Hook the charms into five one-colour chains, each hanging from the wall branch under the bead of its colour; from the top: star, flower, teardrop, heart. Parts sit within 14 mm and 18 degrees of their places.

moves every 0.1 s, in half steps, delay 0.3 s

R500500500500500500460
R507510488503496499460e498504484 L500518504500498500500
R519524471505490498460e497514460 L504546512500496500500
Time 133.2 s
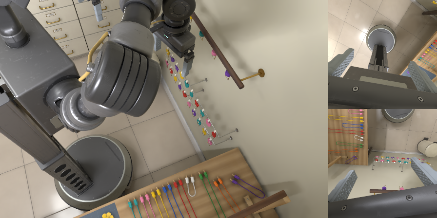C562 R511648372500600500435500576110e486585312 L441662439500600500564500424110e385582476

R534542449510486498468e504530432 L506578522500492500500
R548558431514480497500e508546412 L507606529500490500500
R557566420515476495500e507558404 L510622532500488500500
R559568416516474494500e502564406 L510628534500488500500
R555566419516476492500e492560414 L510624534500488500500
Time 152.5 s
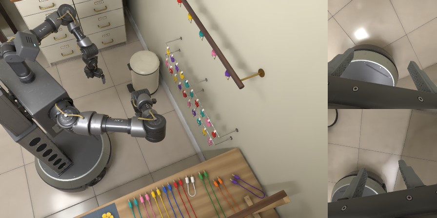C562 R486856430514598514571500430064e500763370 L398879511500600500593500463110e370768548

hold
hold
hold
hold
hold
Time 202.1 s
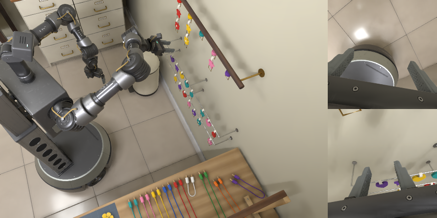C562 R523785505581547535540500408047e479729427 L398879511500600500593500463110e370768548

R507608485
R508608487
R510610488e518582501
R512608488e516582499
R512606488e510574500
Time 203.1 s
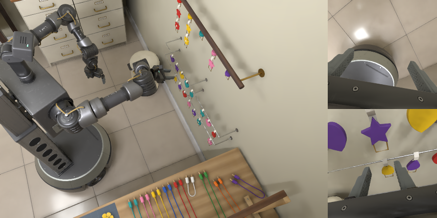C562 R527841499581547535539500408047e487765429 L398879511500600500593500463110e370768548

Re501508496
R500498500
hold
R502500502
R517508509
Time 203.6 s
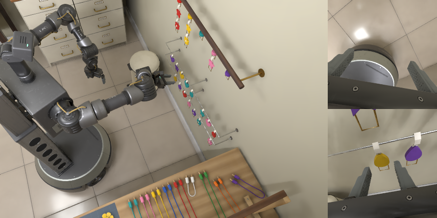C562 R529852497581547535540500408047e488773427 L398879511500600500593500463110e370768548

R532516514500500502500e498514502
R534514514e496518499
R528510511e498516498
R515502507e498510498
hold
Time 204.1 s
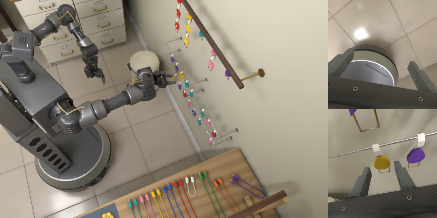C562 R532854499581547535540500408047e488775428 L398879511500600500593500463110e370768548

hold
R500500500500500500485
hold
R498500500
hold
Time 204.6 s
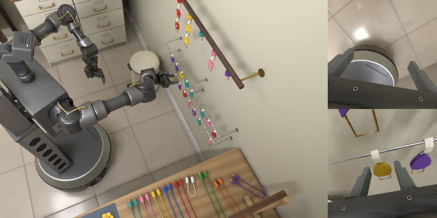C562 R536855500581547535540500408047e488777427 L398879511500600500593500463110e370768548

hold
hold
R500490500
R498482500
R494482497
R487488494
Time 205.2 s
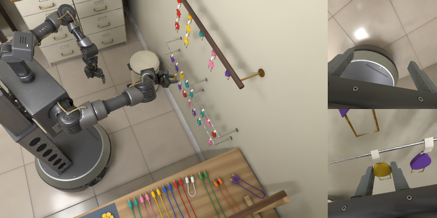C562 R536855500581547535539500408033e488777427 L398879511500600500593500463110e370768548

R472488487
R463480481
R471454481
R489428482
R497404481
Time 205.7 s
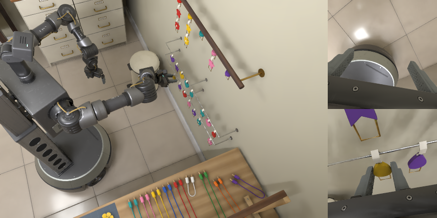C562 R532851499581548535540500408033e489775426 L398879511500600500593500463110e370768548

R498392479e513438474
R500386478
R502386480
R505388481
R507388481e496420479
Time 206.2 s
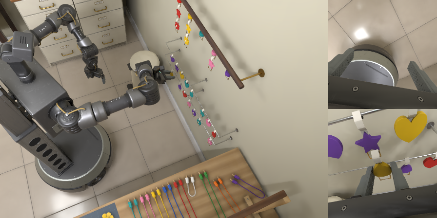C562 R528832494581547535540500408033e493765418 L398879511500600500593500463110e370768548

R509386481e485396481
R509388483e480396478
R513388486e478408474
R517392485e477416471
R517402487e481434472
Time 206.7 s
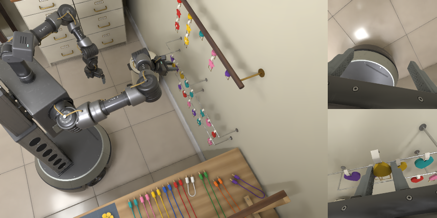C562 R530803489581547535540500408033e493744412 L398879511500600500593500463110e370768548

R514412488e485452473
R510434492
R507454495
R504476499
R502490500500500498500
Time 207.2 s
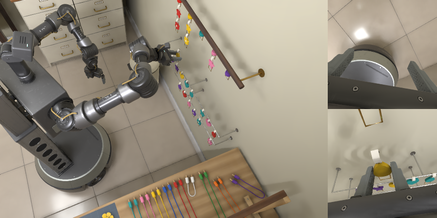C562 R533776485581547535540500408033e487725404 L398879511500600500593500463110e370768548

hold
hold
hold
hold
R517500507
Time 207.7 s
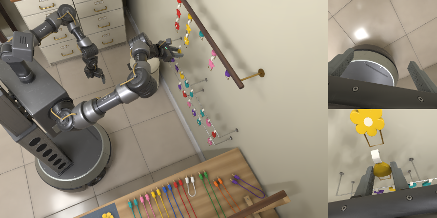C562 R534769484581547535540500408033e486722402 L398879511500600500593500463110e370768548

R534500512
R538502513
R528502511
R513508506
R502514502
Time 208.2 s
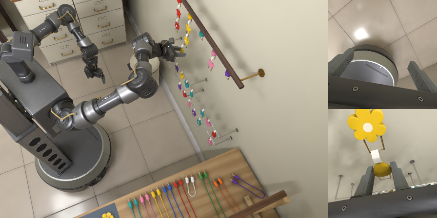C562 R539770486581547535539500408033e487723403 L398879511500600500593500463110e370768548

R498516500
R500510500500500500513
R500504500
hold
hold
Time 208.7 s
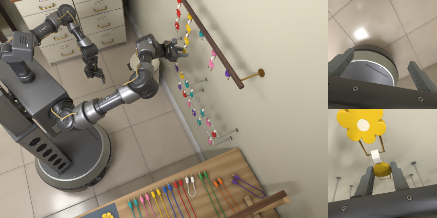C562 R541772487581547535540500408033e488726404 L398879511500600500593500463110e370768548

hold
hold
R475502490
R455510480
R459538480
R480570486500500500514e511524506
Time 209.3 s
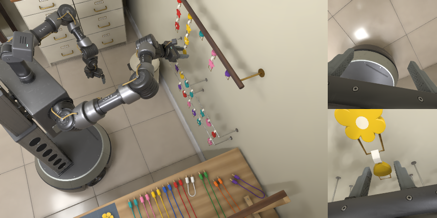C562 R541773487581547535540500408046e488726404 L398879511500600500593500463110e370768548

R494598489e516540511
R497606491e518550513
R497612491e518560513
R501608492
R503600494
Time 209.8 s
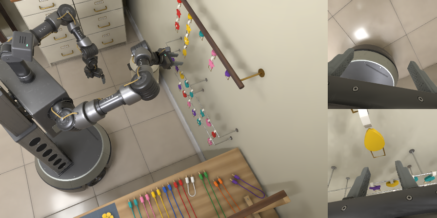C562 R534786483581547535540500408059e490730404 L398879511500600500593500463110e370768548

R507584497
R507566497
R504546499
R502522500
R500506500
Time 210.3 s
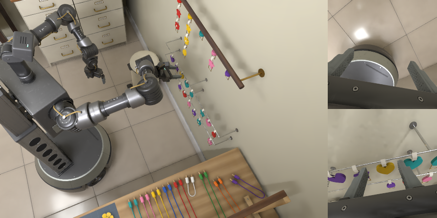C562 R535812482581547535539500408060e494745407 L398879511500600500593500463110e370768548

hold
hold
R519508507
R536516515
R536516515
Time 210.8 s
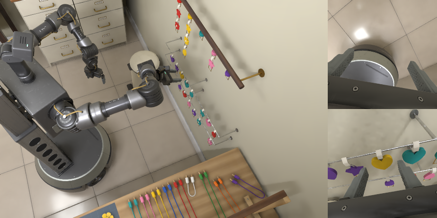C562 R535819482581547535540500408060e495750407 L398879511500600500593500463110e370768548

R526510513
R513502506
hold
hold
R500500500500500500484
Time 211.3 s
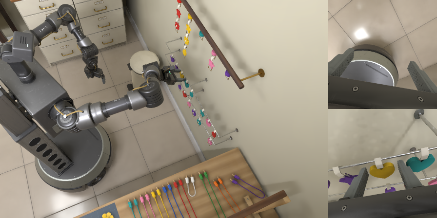C562 R542822485581547535540500408060e495752408 L398879511500600500593500463110e370768548

hold
hold
hold
hold
hold
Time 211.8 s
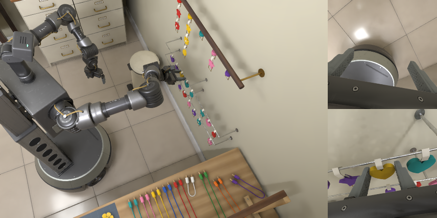C562 R543822485581547535540500408047e495752408 L398879511500600500593500463110e370768548

R498490500
R498482500
R492482497
R485488493
R472488489
R462482487
